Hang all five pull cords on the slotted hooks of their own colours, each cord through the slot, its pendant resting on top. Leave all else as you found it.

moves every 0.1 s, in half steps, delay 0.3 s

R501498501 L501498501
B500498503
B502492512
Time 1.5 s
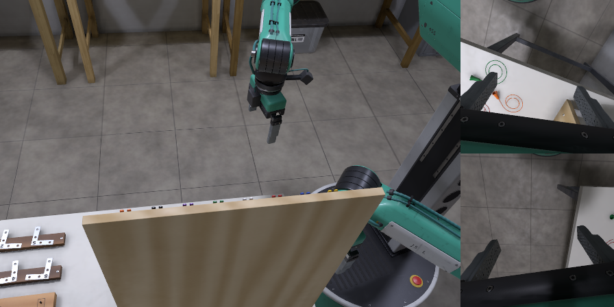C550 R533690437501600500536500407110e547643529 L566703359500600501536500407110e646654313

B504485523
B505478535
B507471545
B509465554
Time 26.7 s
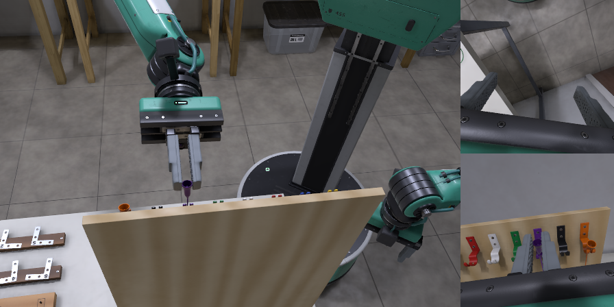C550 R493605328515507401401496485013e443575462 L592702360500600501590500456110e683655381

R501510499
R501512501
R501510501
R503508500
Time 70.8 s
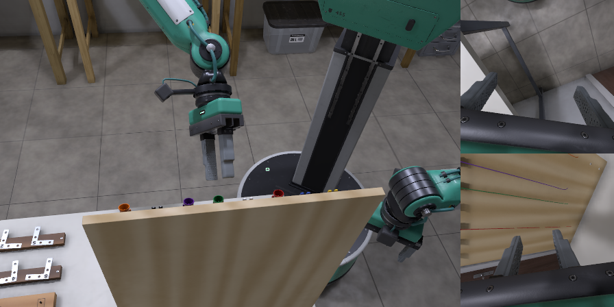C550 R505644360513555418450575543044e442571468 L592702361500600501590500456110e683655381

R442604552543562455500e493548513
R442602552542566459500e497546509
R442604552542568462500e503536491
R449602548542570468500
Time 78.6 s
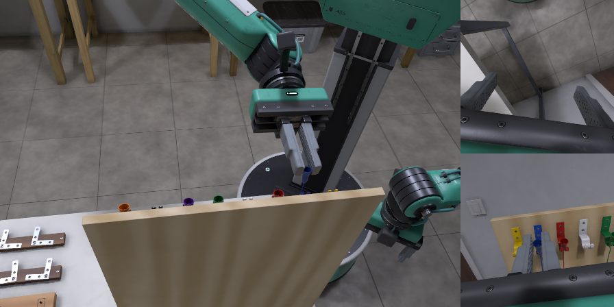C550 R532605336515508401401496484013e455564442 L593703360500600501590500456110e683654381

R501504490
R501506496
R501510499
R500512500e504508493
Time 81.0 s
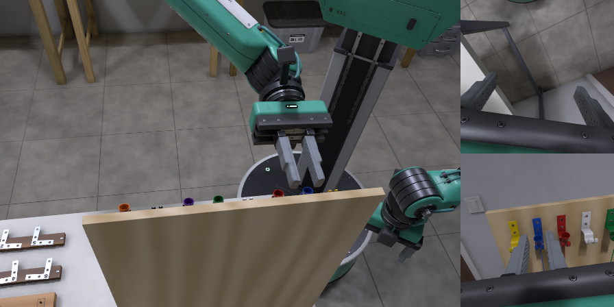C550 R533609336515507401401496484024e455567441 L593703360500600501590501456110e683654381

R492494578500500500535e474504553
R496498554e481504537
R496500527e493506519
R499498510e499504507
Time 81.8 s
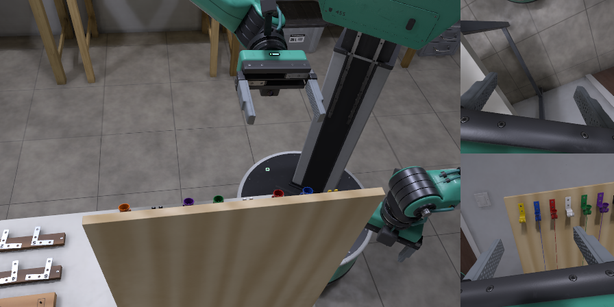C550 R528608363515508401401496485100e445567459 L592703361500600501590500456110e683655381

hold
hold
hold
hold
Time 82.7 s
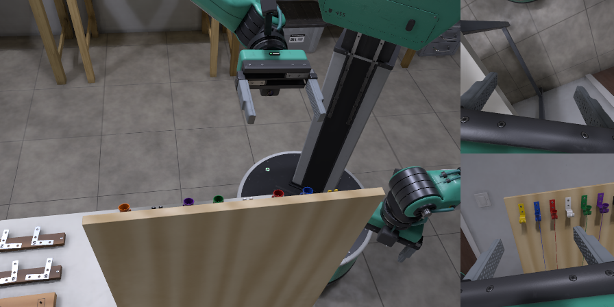C550 R528608363515508401401496485100e445567459 L592702360500600501590500456110e683655381

done
